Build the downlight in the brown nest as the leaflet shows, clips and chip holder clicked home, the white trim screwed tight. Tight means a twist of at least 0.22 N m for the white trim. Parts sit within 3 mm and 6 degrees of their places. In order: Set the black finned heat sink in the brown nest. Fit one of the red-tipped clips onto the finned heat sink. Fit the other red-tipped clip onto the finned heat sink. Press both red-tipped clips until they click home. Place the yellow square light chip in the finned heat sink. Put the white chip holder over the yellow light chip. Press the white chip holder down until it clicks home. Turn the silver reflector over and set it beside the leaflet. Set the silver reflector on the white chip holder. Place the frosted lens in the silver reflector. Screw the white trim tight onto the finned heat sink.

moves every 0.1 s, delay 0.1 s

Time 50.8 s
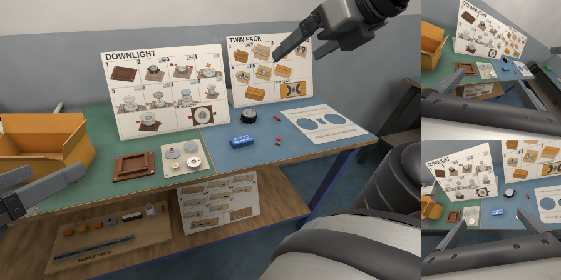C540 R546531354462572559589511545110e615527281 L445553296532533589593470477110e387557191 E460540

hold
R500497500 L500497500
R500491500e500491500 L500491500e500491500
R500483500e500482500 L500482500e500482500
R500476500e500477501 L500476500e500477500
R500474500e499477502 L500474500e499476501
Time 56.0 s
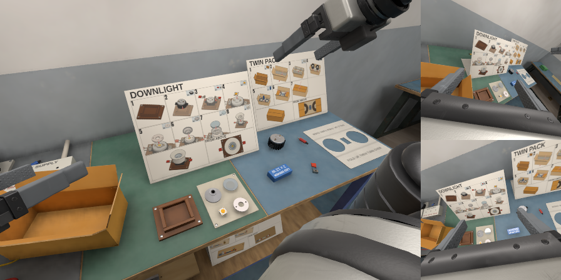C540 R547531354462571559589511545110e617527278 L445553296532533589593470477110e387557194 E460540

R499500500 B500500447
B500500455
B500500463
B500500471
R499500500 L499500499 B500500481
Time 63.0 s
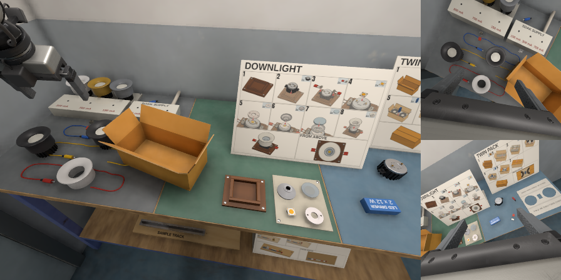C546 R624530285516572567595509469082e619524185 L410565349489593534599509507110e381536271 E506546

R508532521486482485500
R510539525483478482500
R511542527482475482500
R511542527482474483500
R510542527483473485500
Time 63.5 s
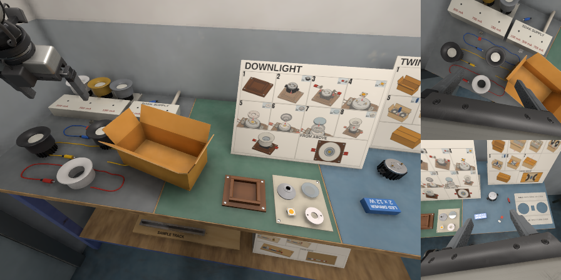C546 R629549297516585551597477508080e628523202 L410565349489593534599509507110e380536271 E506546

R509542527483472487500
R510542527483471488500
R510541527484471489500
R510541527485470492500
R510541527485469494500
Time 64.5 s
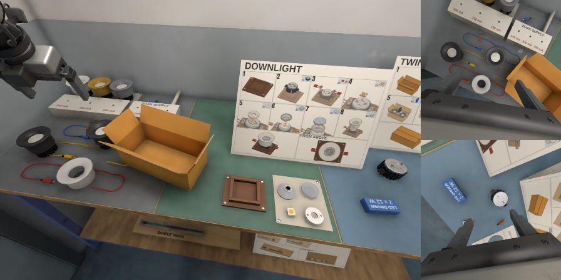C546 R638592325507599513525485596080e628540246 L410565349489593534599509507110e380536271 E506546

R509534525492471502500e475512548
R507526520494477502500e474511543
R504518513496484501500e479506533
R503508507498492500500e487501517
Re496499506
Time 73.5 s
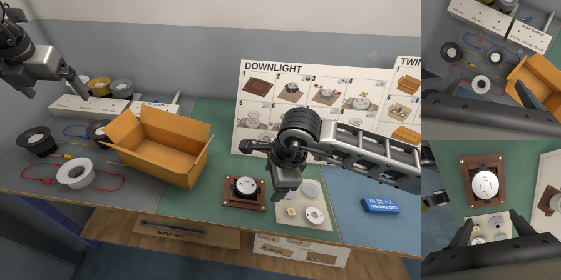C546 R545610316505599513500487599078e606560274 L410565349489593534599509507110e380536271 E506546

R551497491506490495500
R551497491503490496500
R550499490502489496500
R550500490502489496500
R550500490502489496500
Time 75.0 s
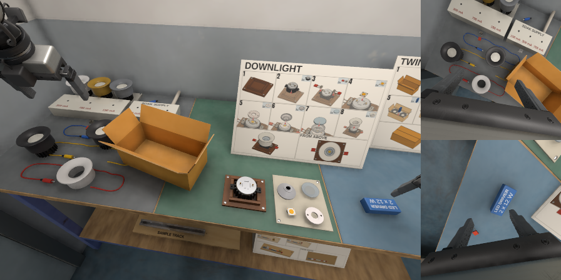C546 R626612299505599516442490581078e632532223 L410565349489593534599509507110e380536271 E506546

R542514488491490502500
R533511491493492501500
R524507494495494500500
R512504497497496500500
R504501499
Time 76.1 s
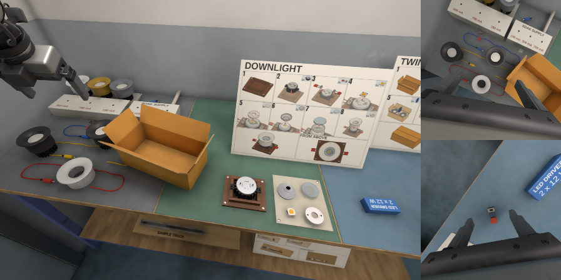C546 R647618293500600501429500570064e631536228 L410565349489593534599509507110e380536271 E506546

R497510500
R498509500
R499509499
R500509500
R500509500
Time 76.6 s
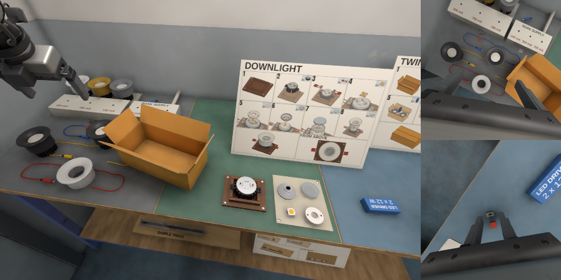C546 R646624293500600501430500572035e631538229 L410565349489593534599509507110e381536271 E506546

R500508500
R500505500
hold
hold
hold
R500500500500500500466
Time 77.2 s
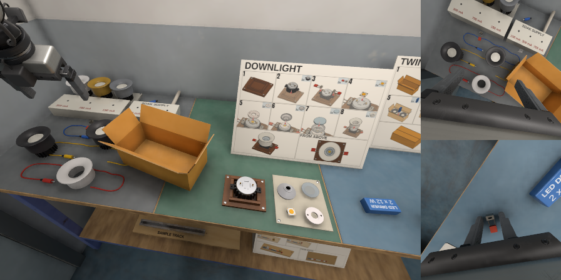C546 R646626293500600501430500572035e631539230 L410565349489593534599509507110e381536271 E506546

hold
hold
hold
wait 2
R495490501501501499500
R488480503503503499500
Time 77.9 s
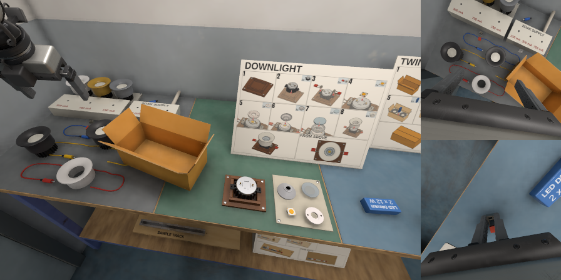C546 R646626293500600501430500572015e631539230 L410565349489593534599509507110e381536271 E506546

R474477508506507497500
R460479512510511496500
R453480514512512496500
R451481514512513496500
R449486514510513498500
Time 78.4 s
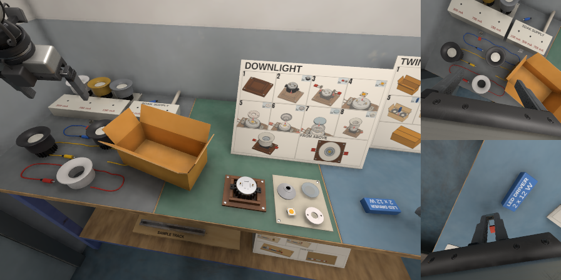C546 R630615298507599514441493580015e632533224 L410565349489593534599509507110e381536271 E506546

R448490513508513500500
R447495513507513502500
R447498513506513503500e497517526
R446500513504513504500e495519532
R446500513502513505500e492521537
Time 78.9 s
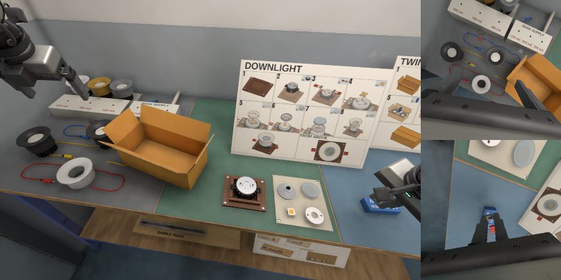C546 R602611305512596526461481590015e631538231 L410565349489593534599510507110e381536271 E506546

R446501511500513507500
R446501511498513508500
R445502510497513509500
R446503510496512509500
R448504509493512509500
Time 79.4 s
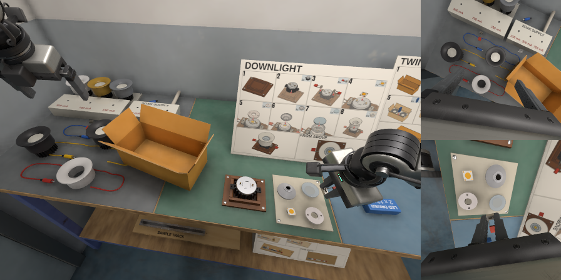C546 R573611311506597523487478597015e624551252 L410565349489593534599510507110e380536271 E506546

R450505508491511510500
R451506508490511511500
R454506507490510511500
R463505506492508508500
R474503504495506506500
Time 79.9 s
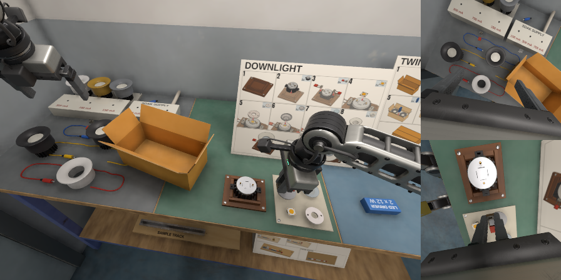C546 R546614316491599507510494599015e609561270 L410565349489593534599510507110e381536271 E506546

R486501502
R496501500499501501500
R500500500
hold
R500500501
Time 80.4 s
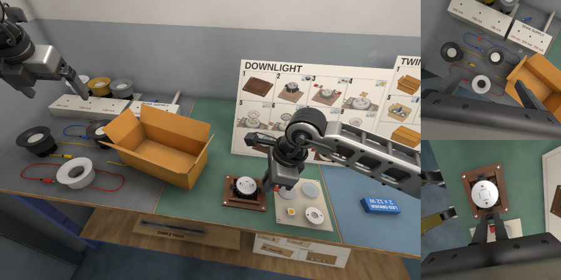C546 R539614317486599502516500599015e604563273 L410565349489593534599509507110e381536271 E506546

R499502500500499497500
R499503500500499494500
R498503500499499492500
R498503501498499492500
R498503500499499494500
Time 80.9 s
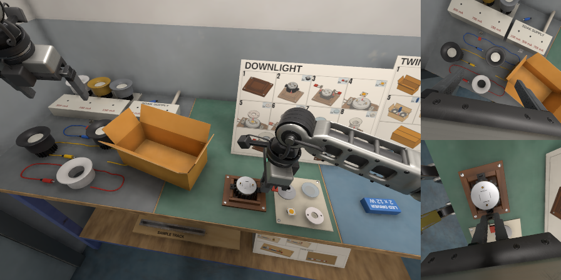C546 R538616317495600501514500599015e602563276 L410565349489593534599509507110e381536271 E506546

R499503500500500496500
R500504500
R500506500
R500507500
R500507500
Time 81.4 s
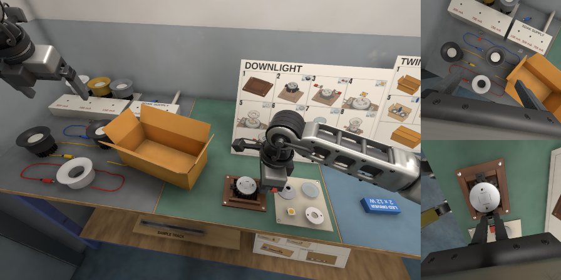C546 R538618317500600501514499599015e599564278 L410564349489593534599509507110e381536272 E506546

R500508500
hold
hold
R500505500
R500502500
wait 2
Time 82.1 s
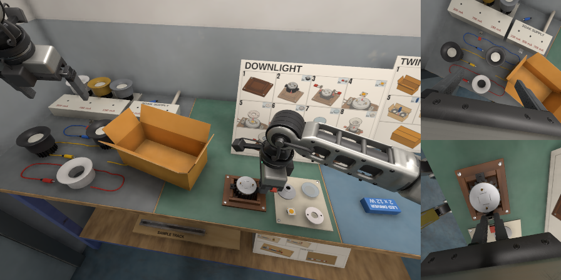C546 R538617317500600501514499599015e599564278 L410565349489593534599509507110e381535271 E506546

hold
R499502499
hold
R500502499
hold
hold
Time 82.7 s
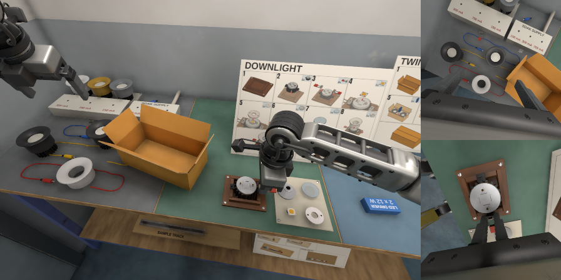C546 R537618317500600501514499599015e599564278 L410565349489593534599509507110e381535271 E506546

R502500500
R502500501
hold
R499501501
R498501500
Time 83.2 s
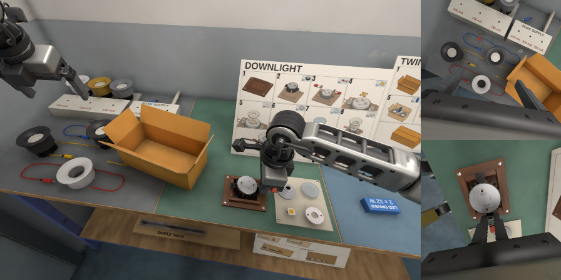C546 R538618317500600500514500599015e599564278 L410565349489593534599509507110e381535271 E506546

hold
R500501499
R501501498
hold
R502500500
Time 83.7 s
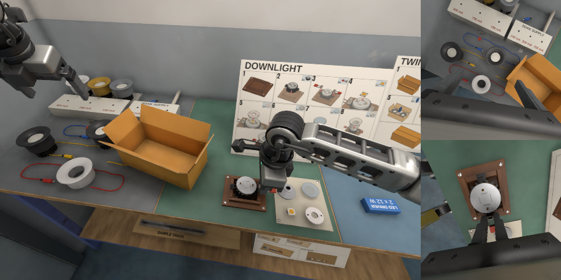C546 R537618317500600501514499599015e599564278 L410565349489593534599509507110e381536271 E506546

hold
R502500502
R500501501
hold
R499504499
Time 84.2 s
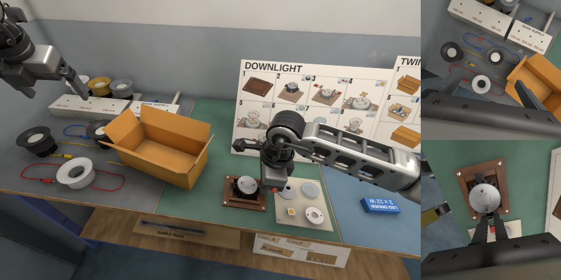C546 R538618317500600500514500599015e599564278 L410565349489593534599509507110e381536271 E506546

R499506500
R500506500
hold
hold
R501501500499500500511
hold
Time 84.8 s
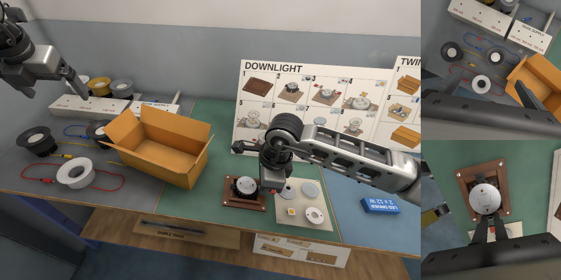C546 R537619317500600501514499599015e598564278 L410565349489593534599509507110e381536271 E506546

hold
hold
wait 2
R504492499501501499500 L495506507500500500460
R511485498503504499500 L489514514500500501460
R522484496505510499500 L483522522501500501460
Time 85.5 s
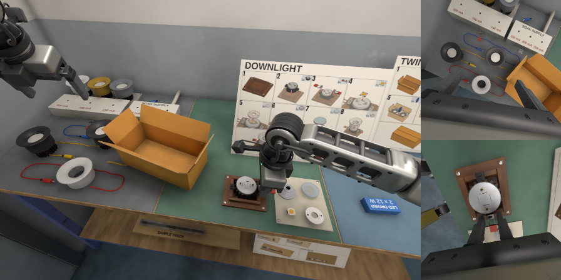C546 R539617317501600501515499599026e600563277 L409566351489593534599510507086e381536272 E506546

R532487493507514499500 L480526527501500501463
R537488492507516499500 L477529530501501502500
R539488492507517500500 L476530531501501502500
R539488492508517500500 L476530531501501502500
R540488491508517500500 L476530531501501502500
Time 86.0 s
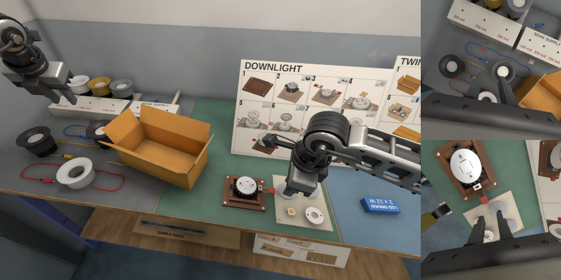C546 R557610313503599513542486590026e616557263 L397581366487593535599512506034e386541279 E506546

R540488491507516500500 L477529530502500502500
R540488492507516501500 L478527528502500502500
R539488491507517501500 L483521523
R537488492506516501500 L488514516
R529491494505512501500 L494507508
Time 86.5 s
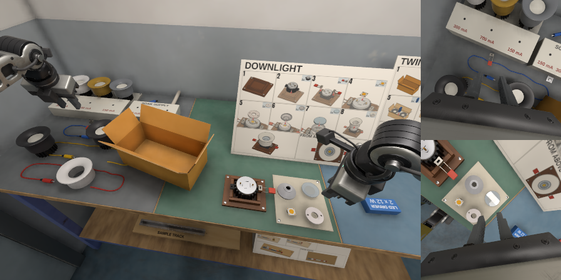C546 R578603308508596525567476570026e627547244 L386595380485592537599514506034e394545288 E506546

R520494495504508501500
R511497497502505500500
hold
hold
hold
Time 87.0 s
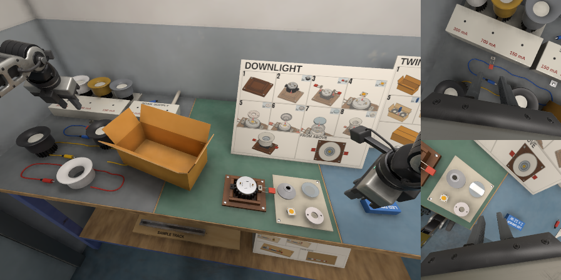C546 R586601306510595529575474561026e629544238 L385596381484592537599515506034e395546288 E506546

hold
R500500501 L499500500
R499500501 L498500499 B500500498
R499500501 L498500499 B500500496
R499500501500499500500 L498500498 B500500494
R498500502 L496500497500499500500 B500500493
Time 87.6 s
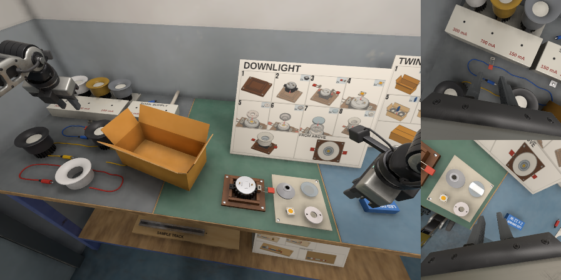C546 R585601307510595529574473561026e629544239 L385596381484592537599515506034e394546288 E506546

R496500503500499500500 L494500496 B500500492
R495500504500499500500 L493500495500499500500 B500500491
R495500504500498500500 L491500493500498500500 B501500489
R495500505500498500500 L490500492 B501500488
R494500506500498500500 L489500491500498500500 B500500486
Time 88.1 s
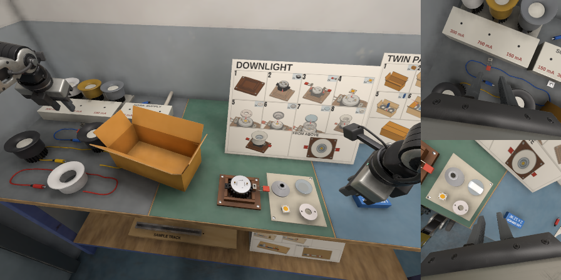C546 R583601309509595529573474563026e628546242 L380596377483591537599515508034e391545285 E506546

R493500506500498500500 L487500489500498500500 B500500485
R491500506500497500500 L485500488500497500500 B500500484
R490500508500497500500 L484500487500497500500 B501500483
R490500509500497500500 L483500486500497500500 B501500482
R489500509500497500500 L482500485500497500500 B500500481
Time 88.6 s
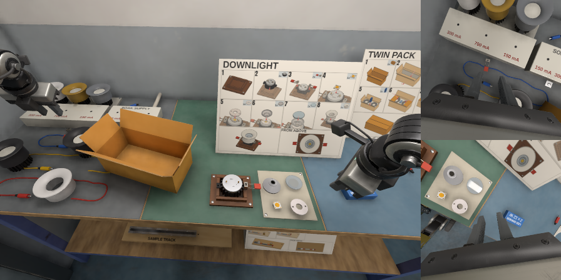C546 R578601313508595529569474567026e626549247 L372596371481591536598515513034e386544279 E506546

R488500509500496500500 L482500483500496500500 B500500480
R488500509500496500500 L481500482500496500500 B500500479
R487500510500496500500 L480500481500496500500 B501500478
R486500510500496500500 L480501480500496500500 B501500477
R485500510500496500500e494502514 L479500479500496500500 B501500477
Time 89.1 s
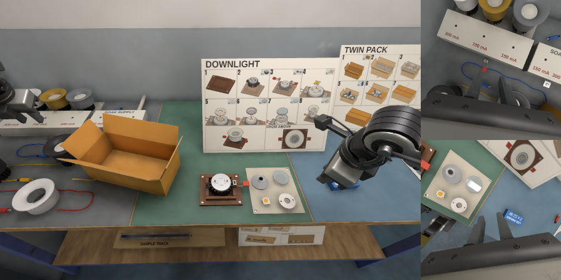C546 R572601317506595529565474572026e623552254 L363596362479591535597515520034e381543271 E506546

R484500510500495501500 L478500478500496500500 B500500476
R484500510500495500500 L477500476500495500500 B500500476
R483500510500495500500 L478500475500495500500 B500500476
R482500510501495500500 L478500475500495500500 B501500476
R483500510500496500500 L479500474499495500500 B501500475
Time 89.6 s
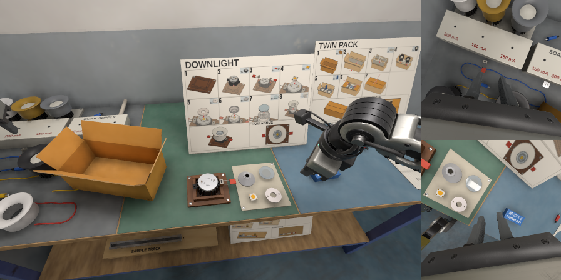C546 R563601323503595530558474577026e618554262 L351596349476591533595515528034e376539260 E506546

R483500509500496500500 L479500473499495500500 B501500475
R482500509500495500500 L479500473500496500500 B500500475
R481500509500495500500 L479500472500495500500 B500500475
R481500509500495500500 L480500472500495500500 B501500476
R481500508500495500500 L481500472500495500500 B501500476
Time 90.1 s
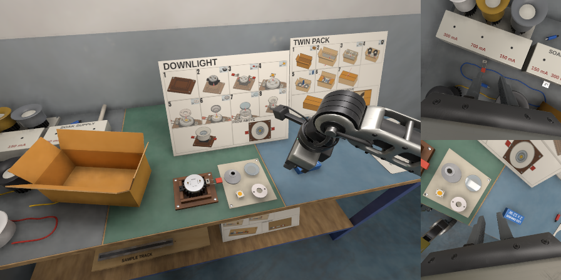C546 R553601328501595530551474582026e612556270 L340596335473591530592515537034e373532250 E506546

R481500508500495500500 L481500472500495500500 B501500476
R482500507500495501500 L482500472500495500500 B500500477
R482500507500495501500 L483500472500495500500 B500500478
R482500506500495500500 L484500472500496500500 B500500478
R482500506501496500500 L484499472500496500500 B501500478
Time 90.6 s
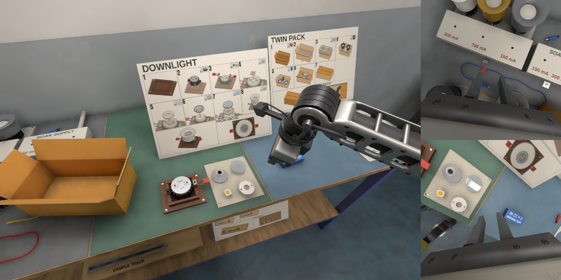C546 R543601332497595530543474586026e605558276 L330596319470591528588515545034e372524241 E506546

R483500506501496500500 L485500473500496500500 B501500480
R483500505500496500500 L486500474500496500500e501493486 B501500481
R483499505500496500500 L487500474500496499500 B500500482
R484499504500496500500 L488500476500496499500 B500500482
R485500504500496500500 L489500477499496500500 B500500484
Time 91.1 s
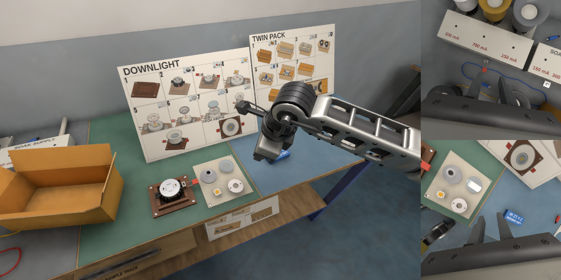C546 R534601335495595530537474589026e598558282 L322596305469591526584514552034e373518233 E506546

R487501504500497500500 L490500478499496500500 B500500485
R487500503500497500500 L491500479500497500500 B500500486
R488500502500497500500 L492500480500497500500 B501500487
R488500502500497500500 L493500482500497500500 B501500489
R489500503500497500500 L493500484500497500500 B500500491
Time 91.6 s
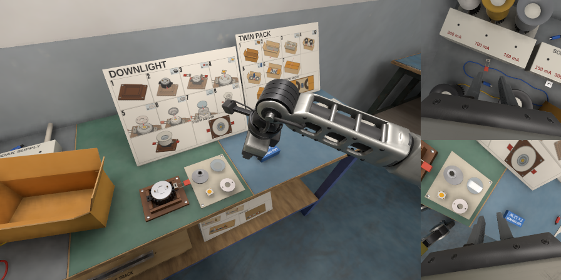C546 R527601336494595529531474591026e593559285 L317596294467592523581515557034e374514229 E506546

R491499502500498500500 L494500485500498500500 B500500492
R492499501500498500500 L495500486500498500500 B500500493
R493500501500498500500 L497500490 B500500494
R495501501 L497500492500499500500 B500500496
R496500501500499500500 L497500492500499500500
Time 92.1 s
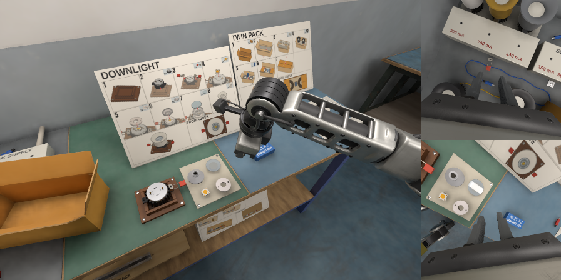C546 R522601337493595529527474593026e589558287 L315596287466592522579515560034e375512226 E506546

R496500501 L498500493500499500500
R496500500500499500500 L498500495500499500500
hold
R499500500 L499500499
hold
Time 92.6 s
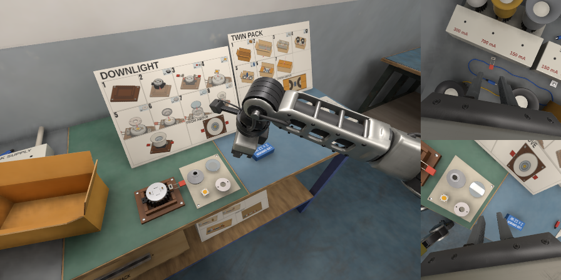C546 R521601337492595529526474593026e588558288 L314596284466591522578515561034e375512225 E506546

hold
L500500500
hold
R500499500e500502501 L500499500e501502499
Re500504502 Le501504497
Re500505502 Le502507496
Re500506503 Le502508496
Re500509503 Le502510495
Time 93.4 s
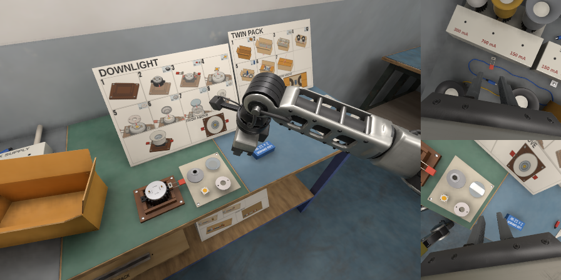C546 R521598337492595529526474593026e588557288 L314592284466591522578515561034e376511224 E506546

Re499510503 Le503512495
Re499510504 Le503513495
Re499510504 Le503514495
Re499510504 Le503514496
Re499511504 Le503515496
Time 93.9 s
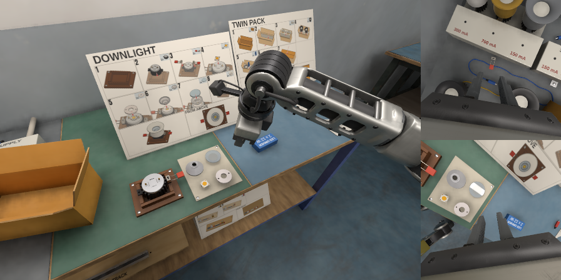C546 R521588337492595529526474593026e588553290 L314582284466591522578515561034e378508221 E506546

Re498511504 Le503516496
Re498510504 Le503515497
Re498509503 Le502513498
R500500500e498508503 L500500500e502511498
Re499506502 L500501500e501510499
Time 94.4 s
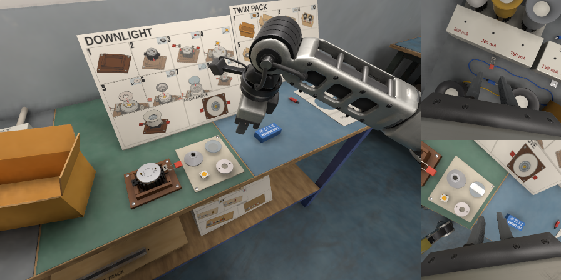C546 R521577337492595529526474593026e587548292 L313572284466591522578515561034e379505219 E506546

R500501500 Le501508499
hold
hold
hold
hold
